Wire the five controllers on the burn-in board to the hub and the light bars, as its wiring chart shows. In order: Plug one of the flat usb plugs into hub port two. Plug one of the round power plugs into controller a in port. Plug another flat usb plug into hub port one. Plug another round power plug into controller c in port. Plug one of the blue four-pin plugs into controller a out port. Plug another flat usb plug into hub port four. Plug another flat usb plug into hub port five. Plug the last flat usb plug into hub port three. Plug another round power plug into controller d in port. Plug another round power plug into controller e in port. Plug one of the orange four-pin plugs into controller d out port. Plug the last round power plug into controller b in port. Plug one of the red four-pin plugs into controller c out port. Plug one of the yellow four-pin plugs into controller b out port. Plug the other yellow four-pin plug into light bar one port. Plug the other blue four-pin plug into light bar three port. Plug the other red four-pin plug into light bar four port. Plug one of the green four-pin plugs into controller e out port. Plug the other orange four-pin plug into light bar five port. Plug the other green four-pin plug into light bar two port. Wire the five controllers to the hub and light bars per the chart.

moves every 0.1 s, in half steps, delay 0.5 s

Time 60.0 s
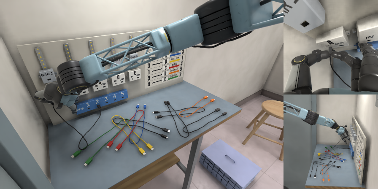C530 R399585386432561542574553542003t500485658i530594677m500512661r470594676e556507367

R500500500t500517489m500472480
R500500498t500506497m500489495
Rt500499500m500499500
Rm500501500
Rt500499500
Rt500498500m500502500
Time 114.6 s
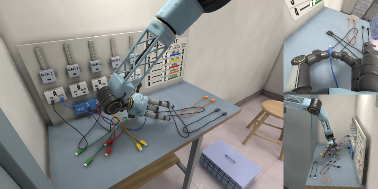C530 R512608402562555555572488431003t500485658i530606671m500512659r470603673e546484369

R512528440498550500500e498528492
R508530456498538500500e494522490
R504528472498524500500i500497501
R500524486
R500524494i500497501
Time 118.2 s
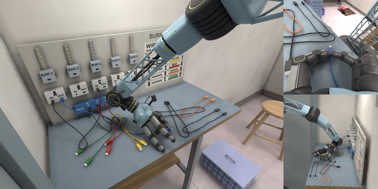C530 R526620374580555476483481403003t500485658i530595677m500512659r470602673e550501367

Rt500510494m500484491r500498501
Rt500499500m500499500r500501500
Rm500500501
Rt500499500m500501500
Rr500499500
Rt500499500m500501499
Rt500495500m500503499
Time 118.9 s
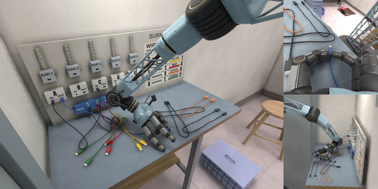C530 R526620374580555475483481403004t500485658i530595677m500512659r470599674e550501367

Rt500495499
Rr500499501
Rt500499500
hold
Rt500501500
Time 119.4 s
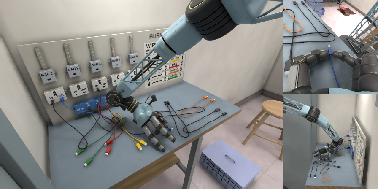C530 R526620374580555475483481403008t500483658i530595677m500514660r470600674e550501367

Rt500501500
Rr500498501
Ri500502499r500500501
R502500502506500498500t500497500i500516491m500504500r500509495
R506500506512498496500i500517491r500521486
R506492506514492496500i500516490r500520486
R504474504508484498500i500515489r500517487
R502464506502472500500i500512491r500511491
R502468508500460502500i500510492r500504496
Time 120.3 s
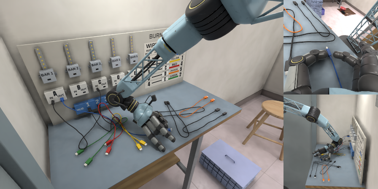C530 R526620374580555475483481403014t500480657i530595677m500517659r470600674e550501367

R502476508500452502500
R502480510500446502500r500499500
R504482510500440500500r500504496
R504480510500440500500i500501499r500505496
R504480510500440502500
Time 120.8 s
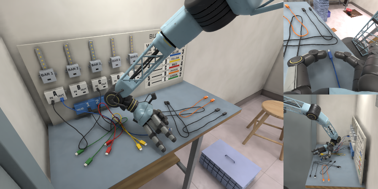C530 R528615376583555489495488401021t500477657i530619662m500521660r470624658e549494369

R506482512500440502500e494446502
R506482512498440502500r500501499e498450502
R506482512498442500500e500448502
R506482512498442500500
R508484512498440500500
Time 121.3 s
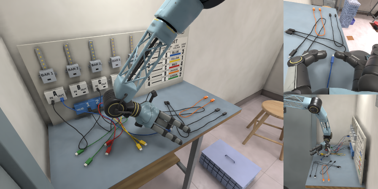C530 R528610380577556530544487411021t500477657i530624658m500521660r470622660e544479369

R508480516500440502500
R510482516500442502500
R510486516498442500500
R508492516498440500500
R506496518498440500500
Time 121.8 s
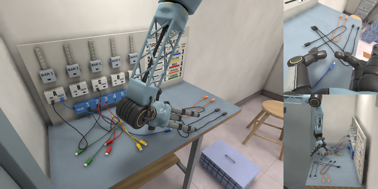C530 R529605384549558565584487448021t500477657i530625657m500521660r470625657e544465370

R506504518498440500500
R504512518500442500500
R504516518500442500500
R504516520498442500500
R504516520498442500500
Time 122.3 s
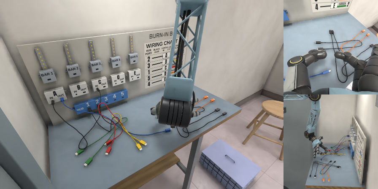C530 R530602388512559580599487495021t500477657i530625657m500521660r470625657e546453370

R504516520498442500500
R502518522498442500500
R500516524500442500500e532506512
R502516524500442500500e526508510
R500518524498444498500e520510508
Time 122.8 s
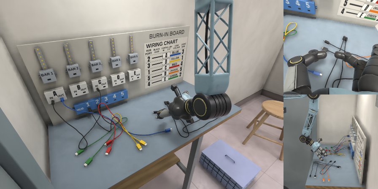C530 R530604393465560572584486552021t500477657i530625657m500521660r470625657e553451373

R500518524500444498500e520514508
R500514524500448498500e514518506
R500512520500458500500e502516502
R498508516500470500500
R498506508498482500500
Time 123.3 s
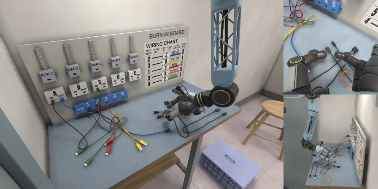C530 R530609397434561544546486588021t500477657i530625657m500521660r470625657e561452376

hold
R500500502500498500500
hold
hold
R492506502500502496500
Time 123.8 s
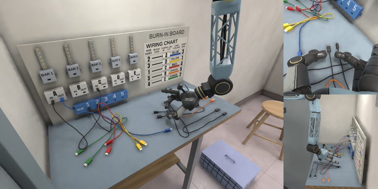C530 R530612401423562515508486599021t500477657i530625657m500521660r470625657e563456377

R484514502502502492500
R474524502502500488500
R474530500500500488500
R480526502500502490500
R488522502
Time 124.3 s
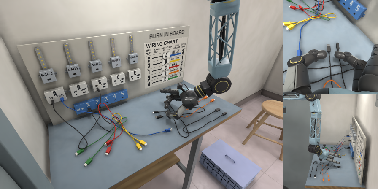C530 R530613401423563510502486599021t500477657i530625657m500521660r470625657e563457377

R494518500
R498514500
R500508500
hold
hold
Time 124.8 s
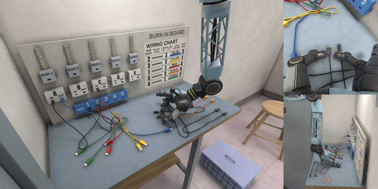C530 R525619402428569511502486599021t500477657i530625657m500521660r470625657e556458375

Rt500500501
hold
R502502500
R504502500
Rt500499501
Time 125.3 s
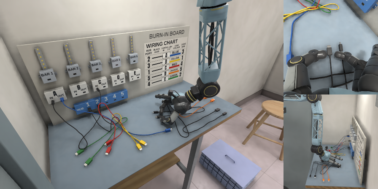C530 R524622402429570512502485599021t500477657i530625657m500521660r470625657e556461375

R504502500
hold
Rr500499500
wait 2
Rt500501500m500499500
Rt500505500m500496500r500501500
hold
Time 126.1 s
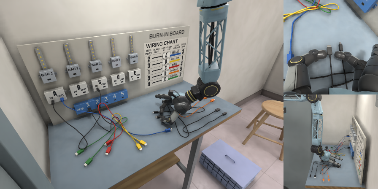C530 R524622402429570512502485599021t500477658i530625657m500521660r470625657e556461375

Rm500496500
Rt500503500m500496500
Rt500503500m500496500
Rt500503500m500496500
Rt500499500m500500501
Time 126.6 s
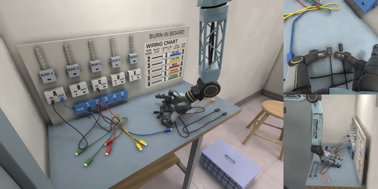C530 R524622402429570512502485599017t500479658i530625657m500519660r470626656e556461375

Rt500506496i500497503m500488493r500497502
Rt500514490i500493506m500476483r500494505
Rt500521486i500493506m500468475r500492507
R502496500i500492506r500492506
R502492500t500522485i500492506m500467475r500492506
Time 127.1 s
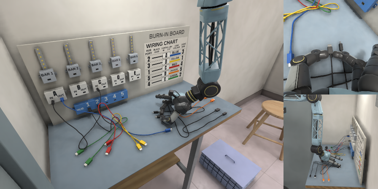C530 R524622402429570512502485599009t500483658i530625657m500515660r470625656e556461375

R502484502i500492506r500492506
R498478500500502500500t500520487i500492505m500471480r500492505
R488476498500508500500t500517489i500492505m500475484r500492505
R472476496500516500500t500514491i500492505m500480488r500492505
R448474494500528500500t500512492i500492505m500482490r500492505e464464482
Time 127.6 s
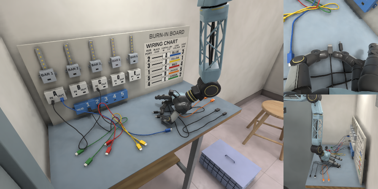C530 R524622402429570512502485599008t500482658i530616664m500514660r470617664e556461375

R426474490500536500500i500492505r500492505e444464472
R416474488500542500500t500514491i500495503m500478487r500493504e432464464
R414476486500544500500t500517489i500498501m500474483r500496502e422470456
R416474486500546500500t500519487i500501499m500471480r500499500e416466448
R420472488500548498500t500521485i500501499m500469477r500499500e414468442
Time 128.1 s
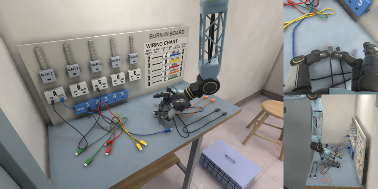C530 R521616402430570518511485598008t500482659i530604672m500514660r470605671e555455374

R428470490498548498500t500522484i500500499m500467475r500499500e414466436
R434466490498548500500i500498501r500498501e416464430
R442468492498550500500i500497501r500497501e418468426
R444480494496550500500i500496502e422478426
R448494496496548500500e424494426
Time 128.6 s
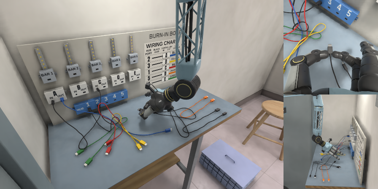C530 R499609399443570543548486587008t500483659i530599675m500514661r470598675e538446364

R452508508498540500500e434510436
R454516522500530500500e448524452
R456516540500518500500e466530472
R458514552e482530488
R462510558
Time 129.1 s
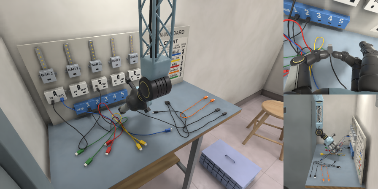C530 R484602398466572561580489558008t500483659i530596676m500514660r470594677e518438348

R468512556
R472510548500500500500t500523484m500466474
R478512538
R484510528
R488508520t500522486m500468477
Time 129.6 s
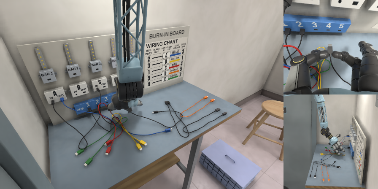C530 R472606407477572565590490542008t500483659i530594677m500514660r470594677e507443338

R494504512t500520488i500498500m500471480r500499501
R498502506t500516490i500495502m500475484r500494502
R500500502t500513492m500479488
Rt500512492i500499501m500480488r500498500
Ri500502499r500503499
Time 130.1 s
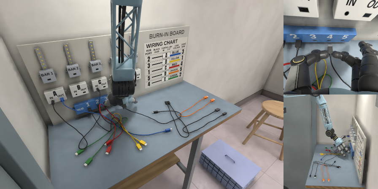C530 R466609418477572565590490542008t500483659i530594677m500514661r470594677e506451339

hold
Ri500503499r500504499
hold
R500500500
R500518498
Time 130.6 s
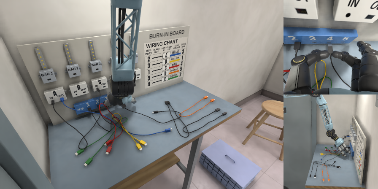C530 R465610419477572565590490542008t500483659i530591678m500514661r470589678e507452339

R498538498
R498542498500502500500
R500532500502502500500e488536490
R496518506e492524492
R490508516e494514498
R490502520t500514491i500500499m500477486r500499500e502512504
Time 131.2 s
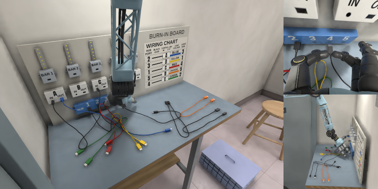C530 R465611419477572565590490542008t500483659i530594677m500514661r470594677e506453339

R492498516t500517489m500474483e504506506
R498492506t500519488i500501499m500471480
R500486500t500521486m500468477
R502484498t500521485m500468476
R502484498t500518488i500496502m500472481r500496502
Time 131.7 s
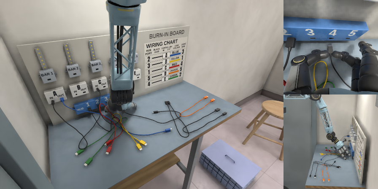C530 R464618420478572566590489542008t500483659i530594677m500514661r470596676e504462338

R500488500t500515490i500494503m500476485r500493503
Rt500512492i500496502m500480488r500495502
R504500498i500500499r500499500
R506500492i500503499r500503499
R508500486
